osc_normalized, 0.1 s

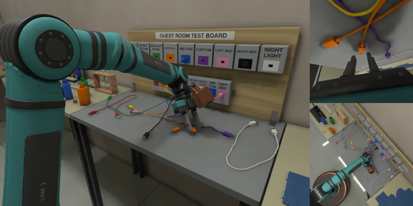R 695 117 35, -4 -57 -82, 100 -7 0, 32. Camera 208 -393 446, 47 79 -39, 85 -53 -5

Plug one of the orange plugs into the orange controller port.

[0.002, 0.019, 0.005, -0.094, 0.004, 0.018, 0.42]
